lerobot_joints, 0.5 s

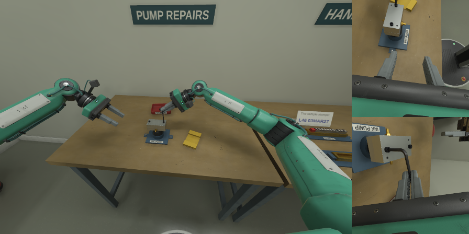R joints 75 32 -66 90 -69 58 -134, 647 8 971, 3 85 -53, -4 53 85, 4. L joints 81 57 -71 96 -50 78 -63, 575 212 984, -14 -75 -65, -98 19 -1, 50. Torso joints 516. Camera 141 -7 1320, 78 -7 -62, -9 -100 0
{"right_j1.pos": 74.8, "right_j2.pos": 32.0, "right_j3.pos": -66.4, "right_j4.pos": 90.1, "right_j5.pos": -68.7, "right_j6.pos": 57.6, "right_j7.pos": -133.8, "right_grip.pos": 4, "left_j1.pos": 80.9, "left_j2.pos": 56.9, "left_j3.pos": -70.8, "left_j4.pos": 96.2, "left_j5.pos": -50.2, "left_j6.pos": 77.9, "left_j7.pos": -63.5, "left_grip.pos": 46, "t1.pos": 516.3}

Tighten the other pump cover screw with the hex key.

{"right_j1.pos": 74.4, "right_j2.pos": 32.0, "right_j3.pos": -66.4, "right_j4.pos": 90.0, "right_j5.pos": -68.8, "right_j6.pos": 57.4, "right_j7.pos": -134.2, "right_grip.pos": 0, "left_j1.pos": 80.9, "left_j2.pos": 56.9, "left_j3.pos": -70.8, "left_j4.pos": 96.2, "left_j5.pos": -50.2, "left_j6.pos": 78.0, "left_j7.pos": -63.5, "left_grip.pos": 46, "t1.pos": 516.3}
